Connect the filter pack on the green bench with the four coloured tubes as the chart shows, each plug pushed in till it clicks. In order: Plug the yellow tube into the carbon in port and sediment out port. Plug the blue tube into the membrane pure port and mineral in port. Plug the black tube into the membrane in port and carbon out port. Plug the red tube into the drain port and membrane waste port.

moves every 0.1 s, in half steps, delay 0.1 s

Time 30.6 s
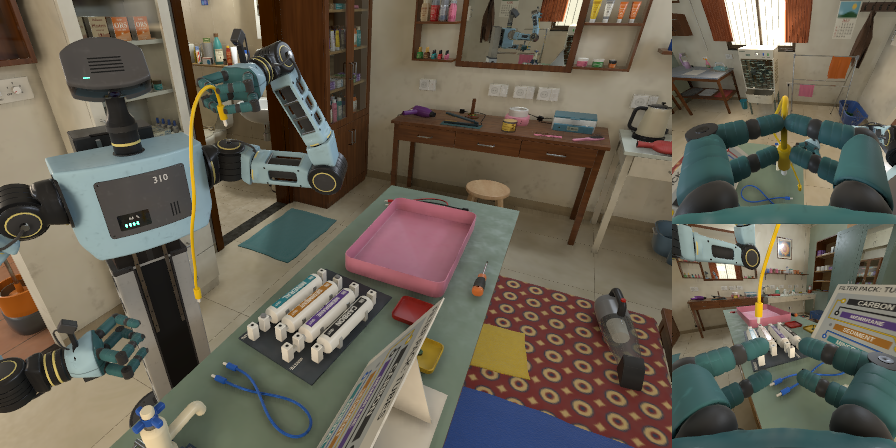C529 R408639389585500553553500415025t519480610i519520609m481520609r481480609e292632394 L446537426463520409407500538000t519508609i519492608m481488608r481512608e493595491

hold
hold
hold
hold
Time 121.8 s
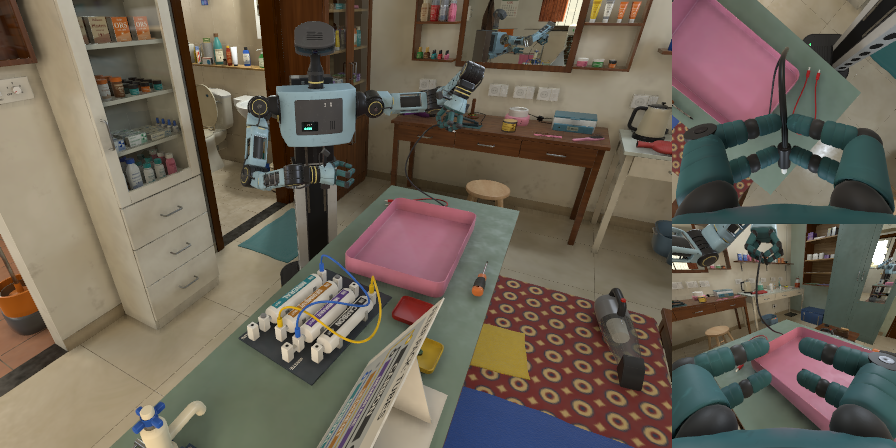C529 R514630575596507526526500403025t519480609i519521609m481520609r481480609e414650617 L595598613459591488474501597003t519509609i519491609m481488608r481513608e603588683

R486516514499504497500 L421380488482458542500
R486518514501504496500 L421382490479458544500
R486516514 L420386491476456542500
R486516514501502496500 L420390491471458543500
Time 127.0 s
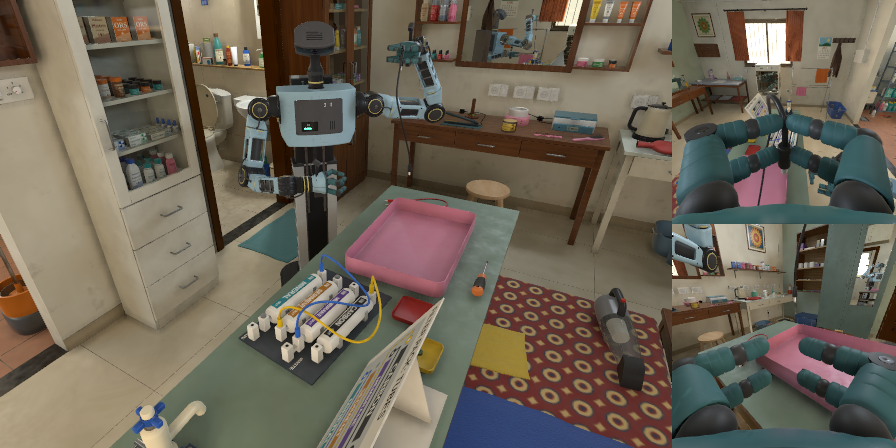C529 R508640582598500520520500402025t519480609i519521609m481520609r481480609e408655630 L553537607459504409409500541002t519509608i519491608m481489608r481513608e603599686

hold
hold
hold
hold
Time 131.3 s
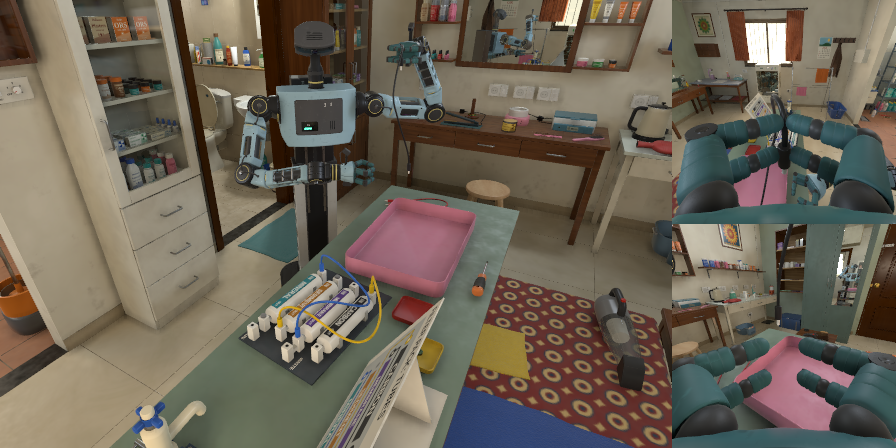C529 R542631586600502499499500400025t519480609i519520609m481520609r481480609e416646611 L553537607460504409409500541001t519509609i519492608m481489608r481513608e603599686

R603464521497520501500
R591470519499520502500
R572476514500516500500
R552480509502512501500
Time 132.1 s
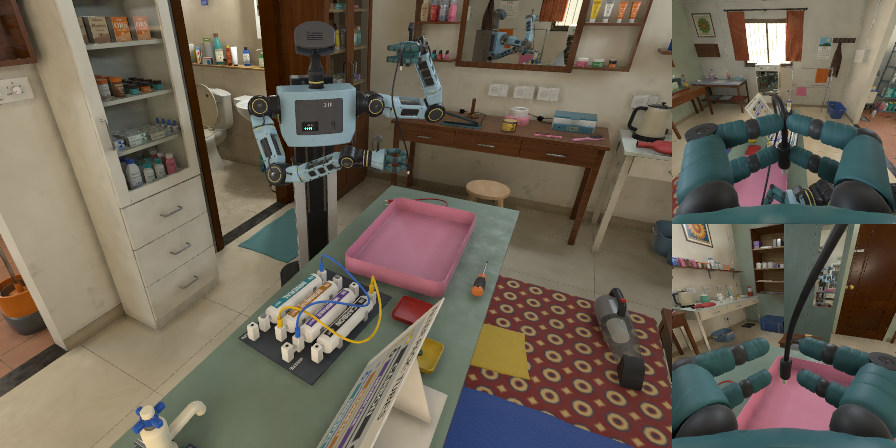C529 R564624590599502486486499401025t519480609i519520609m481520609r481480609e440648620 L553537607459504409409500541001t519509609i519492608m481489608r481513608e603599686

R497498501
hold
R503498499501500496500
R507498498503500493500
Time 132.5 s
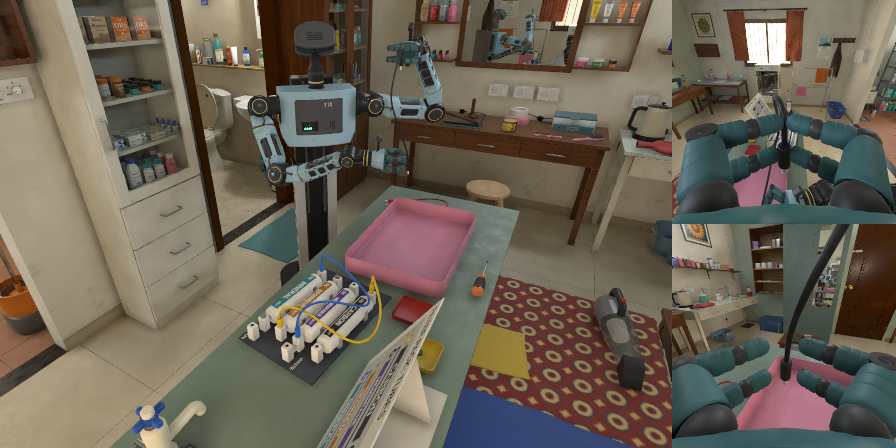C529 R564624590599502486486499401025t519480609i519520609m481520609r481480609e440648620 L553537607459504409409500541001t519509609i519492608m481489608r481513608e603599686

R513498499504500489500
R516498497505500487500
R513500499505500487500
R510500497504500489500
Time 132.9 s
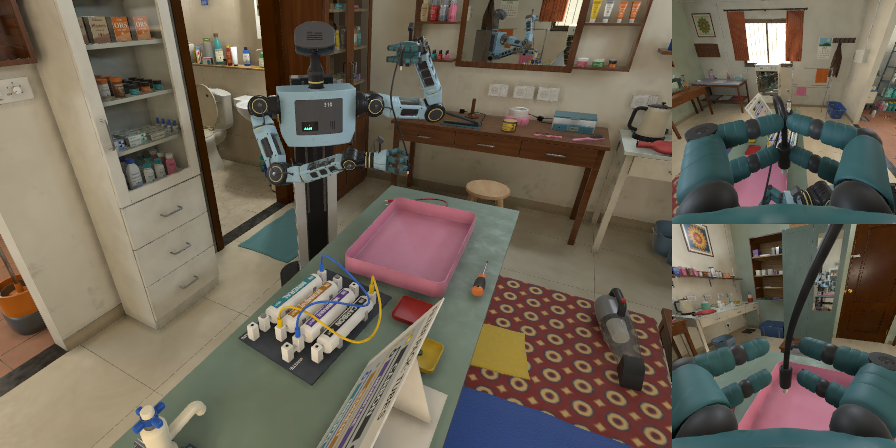C529 R566624589599496486486503401025t519480609i519520609m481520609r481480609e442647619 L553537607459504409409500541001t519509609i519492608m481489608r481513608e603599686

hold
R500498500501500496500
hold
Rt500505500i500495500m500495500r500505500
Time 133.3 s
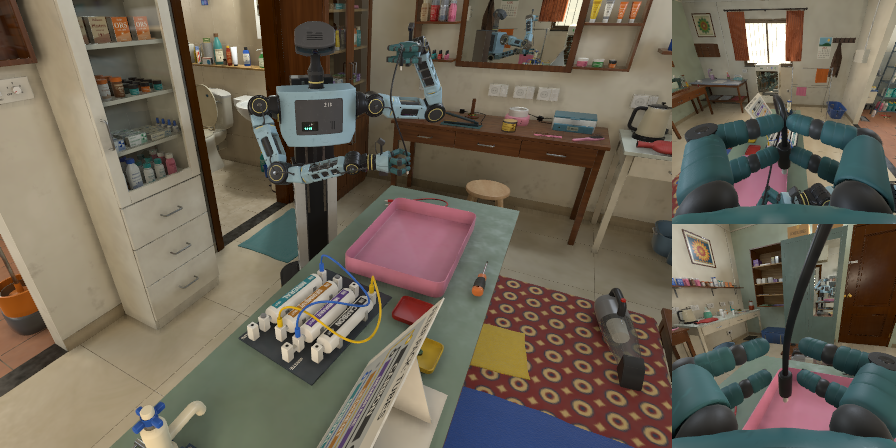C529 R568624589599492486486505401025t519480609i519520609m481520609r481480609e442647618 L553537607459504409409500541002t519509609i519492608m481489608r481513608e603599686

hold
Rt500505500i500495500m500495500r500505500
Rt500505500i500495500m500495500r500505500
Rt500505500i500495500m500495500r500505500
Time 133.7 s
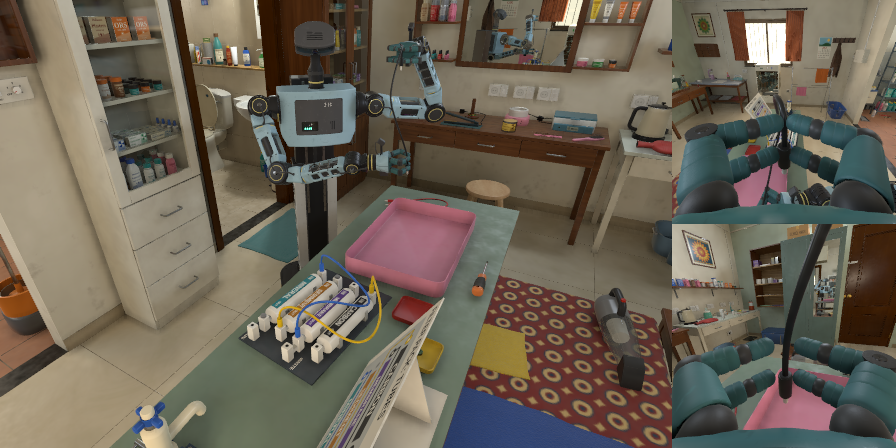C529 R568624589599492485486505401014t519485609i519516609m481515609r481485609e442647618 L553537607459504409409500541002t519509609i519492608m481489608r481513608e603599686

Rt500505500i500495500m500495500r500505500
Rt500505500i500495500m500500499r500500499
Rt500505500i500495500m500501499r500499499
Rt500505500i500495500
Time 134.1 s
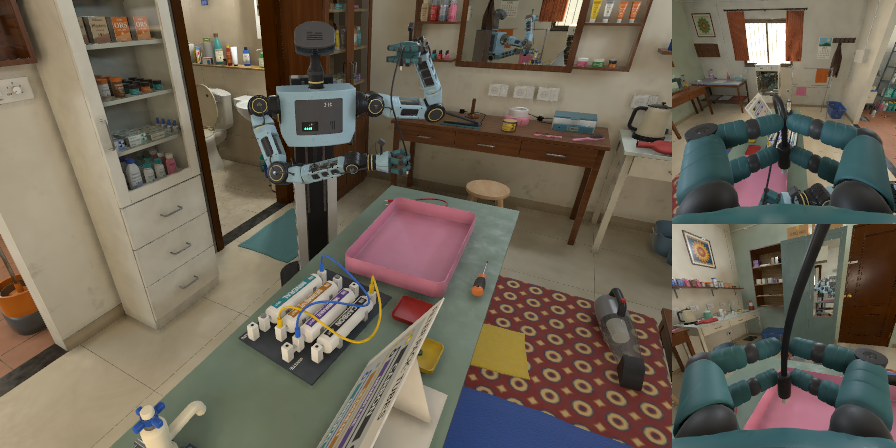C529 R568624589599492485486505401002t519492610i519510609m481514609r481487609e442647618 L553537607459504409409500541002t519509609i519492608m481489608r481513608e603599686

Rt500502500i500499500m500499500r500501500
Rt500502497i500496497m500496498r500504498
Rt500504496i500493495m500493497r500507497
Rt500505496i500492494m500492496r500508496
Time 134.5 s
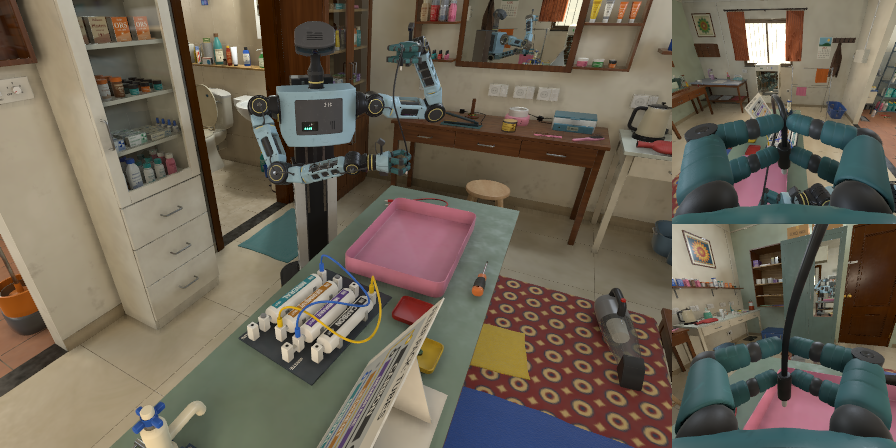C529 R568624589599492485486505401002t519492610i519510610m481512609r481488609e442647618 L553537607459504409409500541002t519509609i519492608m481489608r481513608e603599686

Rm500493496
Rr500506496
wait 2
Rt500504497i500493496m500495497r500505497
Rt500498498i500500497m500499498r500500498
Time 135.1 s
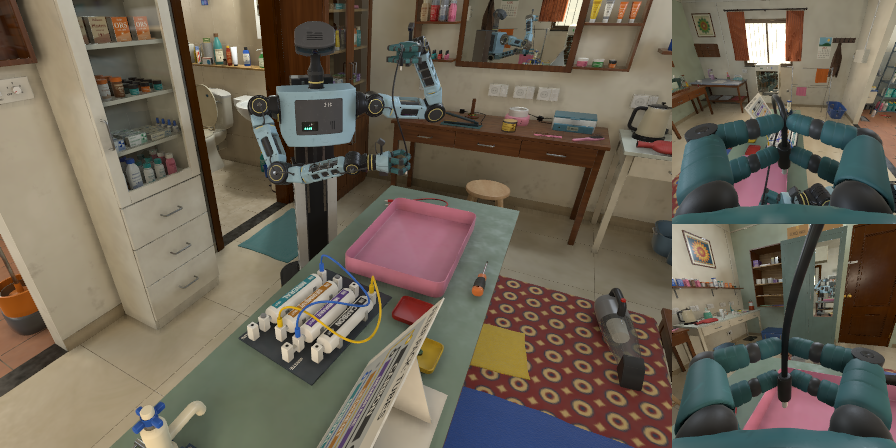C529 R568624589599492485486505401002t519492609i519510609m481512609r481489608e442647618 L553537607459504409409500541002t519509609i519492608m481489608r481513608e603599686

Rt500491499i500507499m500506500r500494500
Rt500489500i500510500m500508500r500492500
Rt500491501i500510501m500508501r500492501
Ri500506501m500504501r500495501
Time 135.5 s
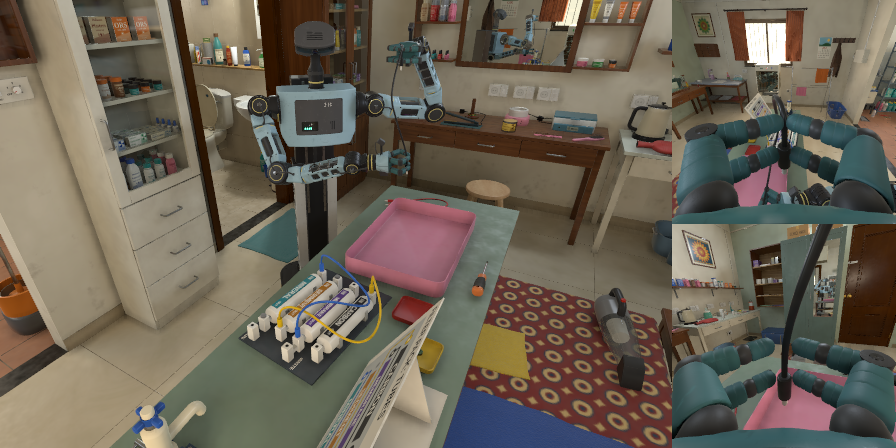C529 R568624589599492485486505401020t519482609i519518609m481519609r481482609e442647618 L553537607459504409409500541002t519509609i519492608m481489608r481513608e603599686

Rr500498500
hold
hold
hold
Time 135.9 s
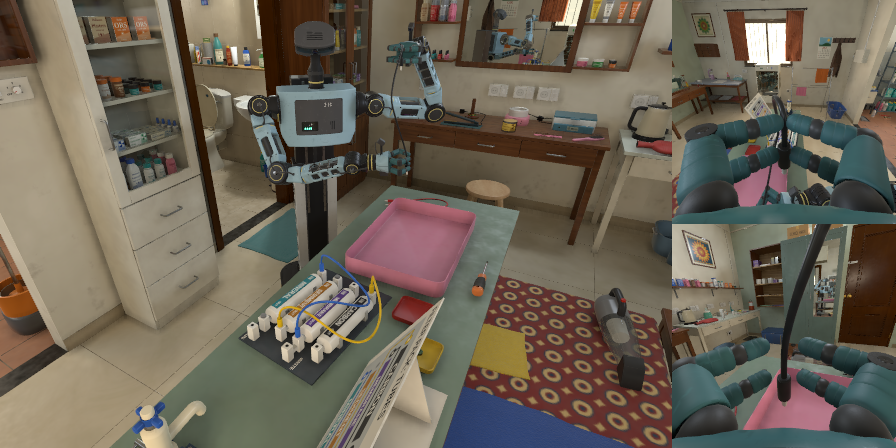C529 R568624589599492485486505401024t519480609i519520609m481520610r481480609e442647618 L553537607459504409409500541002t519510609i519492608m481489608r481513608e603599686

hold
hold
R490500503
R483502504
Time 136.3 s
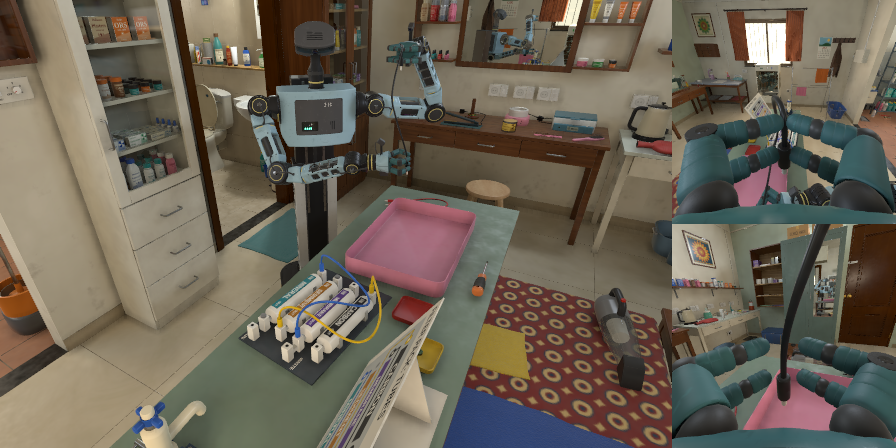C529 R567624589599492485486505401024t519480609i519520609m481520610r481480609e442647618 L553537607459504409409500541002t519510609i519492608m481489608r481513608e603599686

hold
hold
hold
R497498501t500505500i500495500m500494500r500505501
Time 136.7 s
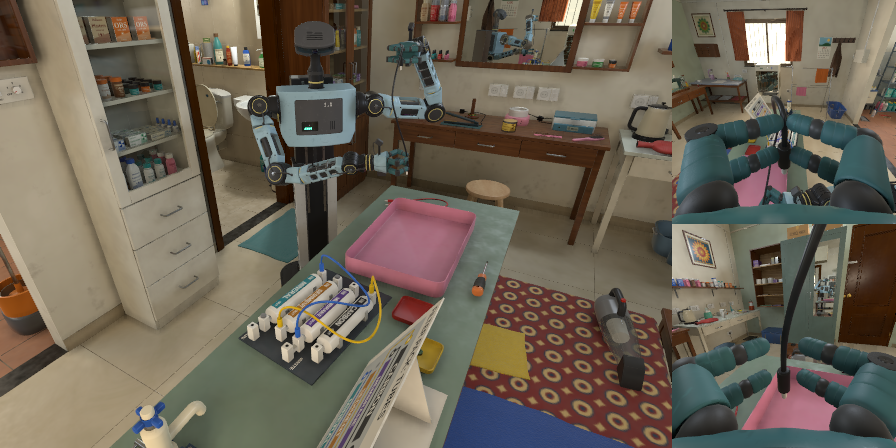C529 R566624589599492485486505401024t519480609i519520609m481520610r481480609e440648619 L553537607459504409409500541002t519510609i519492608m481489608r481513608e603599686

hold
Rt500505500i500495500
Rt500505500i500495500m500494500r500505500
Rt500505500i500495500m500495500r500506500
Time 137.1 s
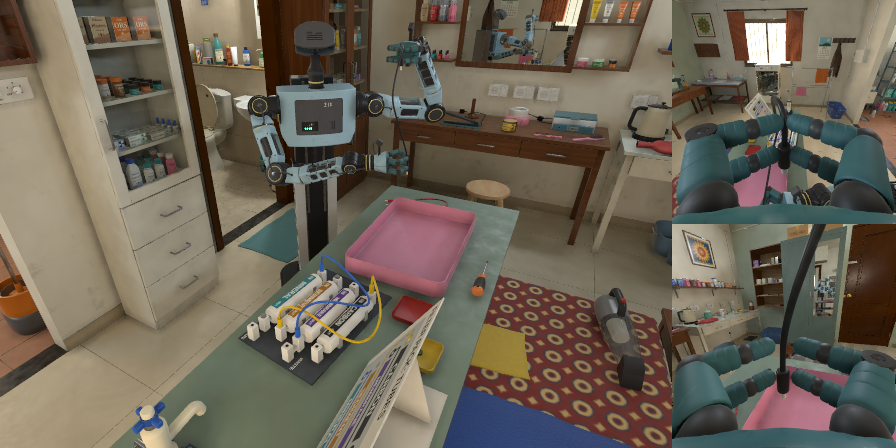C529 R566624589599492485486505401013t519486609i519515609m481514610r481485610e440648618 L553537607459504409409500541002t519510609i519492608m481489608r481513608e603599686

Rt500505500i500495500m500494500
Rt500505500i500495500m500500499r500500499
Rt500505500i500495500
Rt500505500i500495500
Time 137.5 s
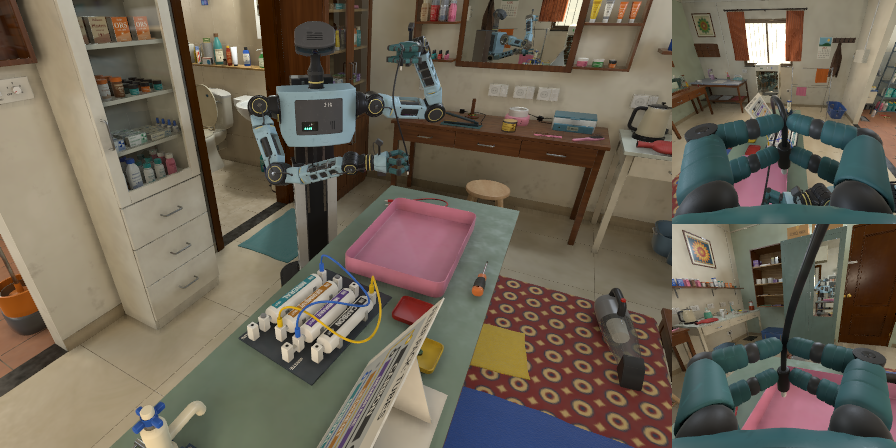C529 R566624589599492485486505401002t519492610i519510610m481513610r481486610e440648618 L553537607459504409409500541002t519510609i519492608m481489608r481513608e603599686

Rt500506499i500494499
Rt500502497i500497497m500496498r500503498
Rt500504496i500494495m500493497r500507497
Rt500506494i500491492m500491495r500509495
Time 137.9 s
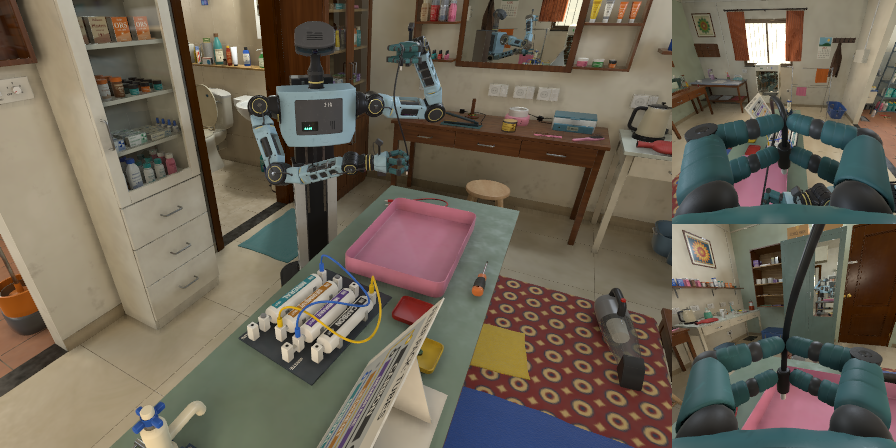C529 R566624589599492485486505401001t519493610i519509610m481512609r481487609e440648618 L553537607459504409409500541002t519510609i519492608m481489608r481513608e603599686

Rt500506496i500491494r500508496
hold
hold
R489498500501498509500t500507495i500490493m500490494r500509494 L496510500503504499500
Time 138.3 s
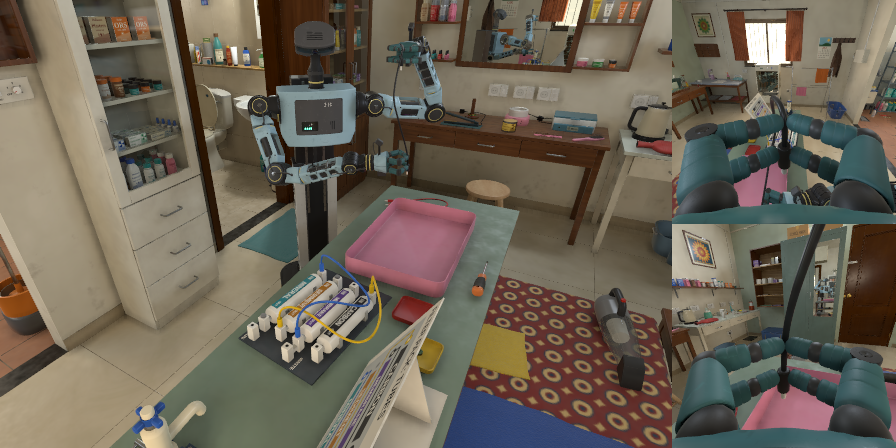C529 R566624589599492485486505401000t519493610i519509610m481511609r481488609e440648618 L553537607459504409409500541002t519510609i519492608m481489608r481513608e603599686

R478496496501494520500i500489492m500490493r500510493 L496524499505510498500
R457494490501488530500t500507494 L500550496510514495500
R435494484501484539500 L501576492515518493500
R415494481500480545500 L502602488519518490500
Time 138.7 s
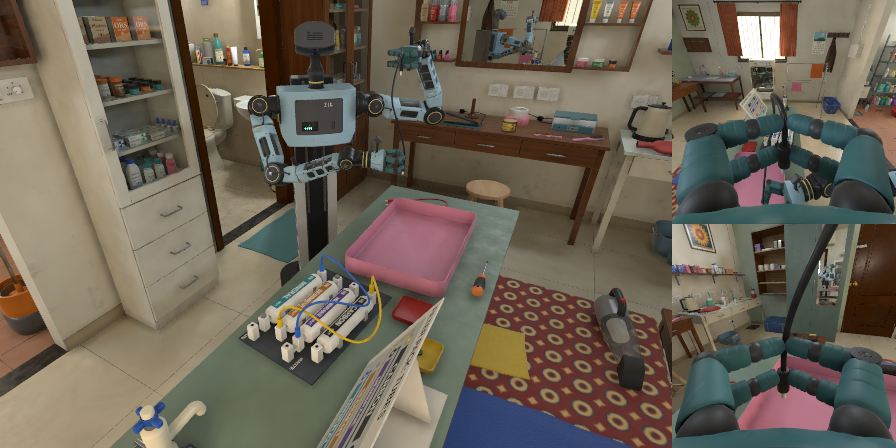C529 R558624587599511492492504400000t519493610i519509610m481511609r481488609e436646614 L553547605452511413413500548002t519510609i519492608m481489608r481513608e602605686

R401492478500476547500 L500620487522520487500e480566508
R393492477498474544500 L500628487525518486500e477562515
R391492478497472542500 L502632488525516484500e476554519
R391494478494470538500 L504632489526512482500
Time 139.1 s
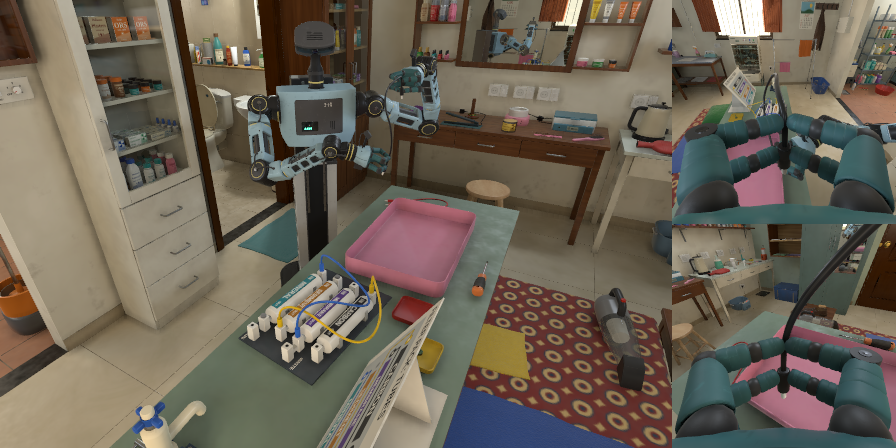C529 R542624584594534504504503400000t519493610i519509610m481511609r481488609e424639603 L554568603445525420418500557002t519510609i519492608m481489608r481513608e598617688

R393496479493470536500 L504632489529512479500
R394498480494468532500 L502630488530510477500
R394500482493468530500 L502630488533508476500
R396500482492466527500 L502630488533508474500
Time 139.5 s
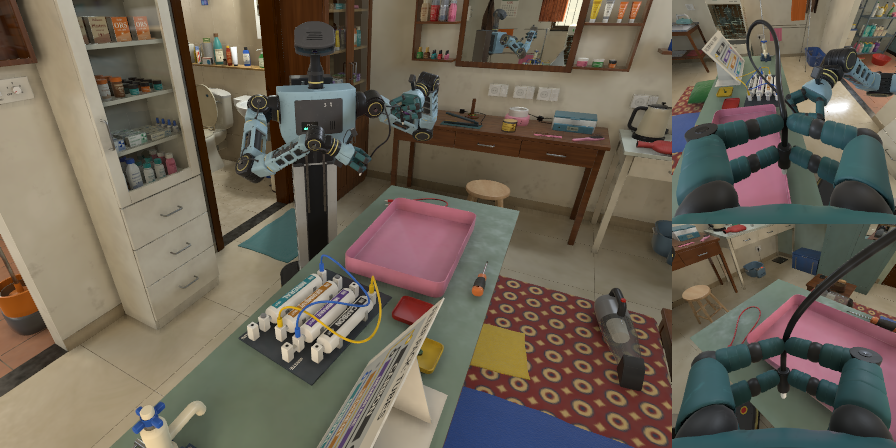C529 R523624581583552519521501402000t519493610i519508609m481511609r481488609e415632596 L555592601444544430422500562002t519510609i519492608m481489608r481513608e594622691

R397502483491464524500 L502630488536508471500
R402506483492462522500 L502630490540506466500e521452508
R408512485492460522500 L502626490543506465500e531430497
R423514488491462518500 L501610492541504464500
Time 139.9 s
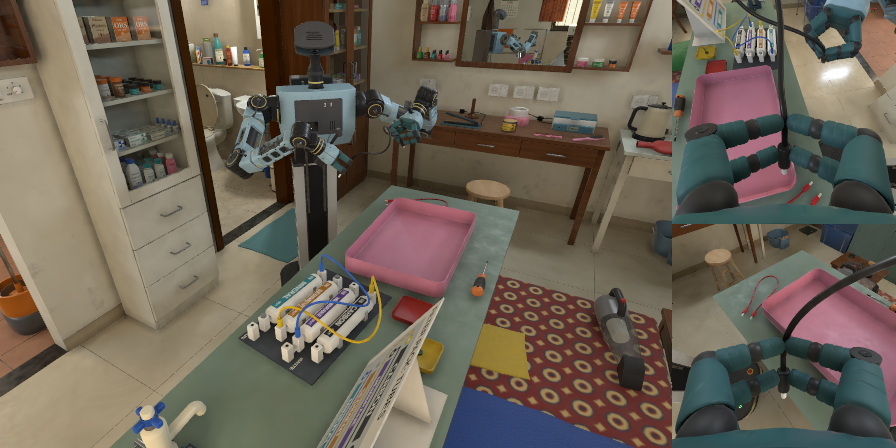C529 R506626578570564532541500409000t519493609i519508609m481511609r481488609e408626594 L555616599452569445425500566002t519510609i519492607m481489608r481513608e597616693

R439516492493468514500 L500590494536504466500
R459514495494474511500 L501564498529502473500
R473512498495480507500 L500544500522500481500
R487508501 L499522502513500488500
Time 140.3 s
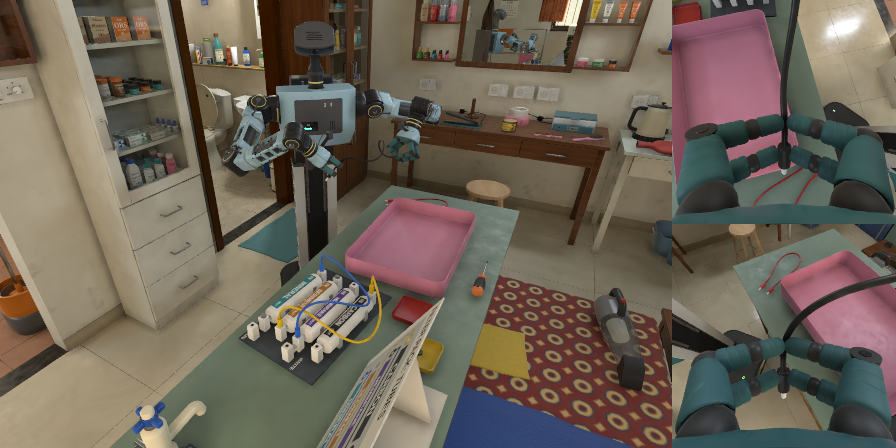C529 R497629577559570540557500418000t519493609i519508609m481511609r481488609e407624593 L556630598465586462426499567002t519510609i519492607m481489608r481513608e602603688

hold
R497500503
hold
hold
